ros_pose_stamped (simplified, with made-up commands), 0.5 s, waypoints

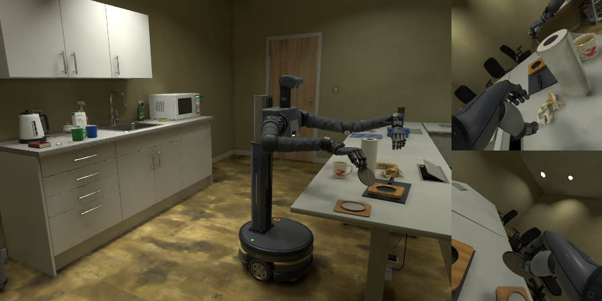R 609 -349 917, 59 -23 -77, 74 -22 63, 0, tips 15 39 125, 20 55 126, 4 54 125, -12 50 122, -28 51 109. L 676 235 915, 6 -24 -97, -21 95 -24, 53, tips 15 -13 125, 21 -80 126, 4 -81 126, -12 -81 122, -28 -83 109. Base. Camera 884 -1873 1320, -56 80 -22, 82 57 -2
right_pose: {position: {x: 0.6092, y: -0.3487, z: 0.9169}, orientation: {x: 0.760, y: 0.555, z: 0.180, w: 0.286}}
right_gripper: {position: 0.0005}
right_thumb: {thumb_x: 0.0151, thumb_y: 0.0390, thumb_z: 0.1251}
right_index: {index_x: 0.0205, index_y: 0.0552, index_z: 0.1262}
right_middle: {middle_x: 0.0041, middle_y: 0.0539, middle_z: 0.1249}
right_ring: {ring_x: -0.0125, ring_y: 0.0500, ring_z: 0.1220}
right_little: {little_x: -0.0278, little_y: 0.0506, little_z: 0.1091}
left_pose: {position: {x: 0.6761, y: 0.2351, z: 0.9146}, orientation: {x: -0.107, y: 0.987, z: -0.121, w: 0.016}}
left_gripper: {position: 0.0526}
left_thumb: {thumb_x: 0.0152, thumb_y: -0.0130, thumb_z: 0.1246}
left_index: {index_x: 0.0208, index_y: -0.0803, index_z: 0.1256}
left_middle: {middle_x: 0.0037, middle_y: -0.0808, middle_z: 0.1256}
left_ring: {ring_x: -0.0125, ring_y: -0.0811, ring_z: 0.1219}
left_little: {little_x: -0.0276, little_y: -0.0826, little_z: 0.1090}
base: {forward: 0.0000, left: 0.0000, turn_left: 0.000}

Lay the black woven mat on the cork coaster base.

right_pose: {position: {x: 0.5837, y: -0.4387, z: 0.8523}, orientation: {x: 0.764, y: 0.464, z: 0.198, w: 0.403}}
right_gripper: {position: 0.0000}
right_thumb: {thumb_x: 0.0152, thumb_y: 0.0520, thumb_z: 0.1201}
right_index: {index_x: 0.0205, index_y: 0.0442, index_z: 0.1221}
right_middle: {middle_x: 0.0041, middle_y: 0.0524, middle_z: 0.1246}
right_ring: {ring_x: -0.0125, ring_y: 0.0481, ring_z: 0.1211}
right_little: {little_x: -0.0277, little_y: 0.0509, little_z: 0.1091}
left_pose: {position: {x: 0.6763, y: 0.2353, z: 0.9140}, orientation: {x: -0.107, y: 0.987, z: -0.121, w: 0.016}}
left_thumb: {thumb_x: 0.0152, thumb_y: -0.0131, thumb_z: 0.1246}
left_index: {index_x: 0.0213, index_y: -0.0808, index_z: 0.1258}
left_middle: {middle_x: 0.0039, middle_y: -0.0811, middle_z: 0.1255}
left_ring: {ring_x: -0.0124, ring_y: -0.0813, ring_z: 0.1219}
left_little: {little_x: -0.0273, little_y: -0.0834, little_z: 0.1095}
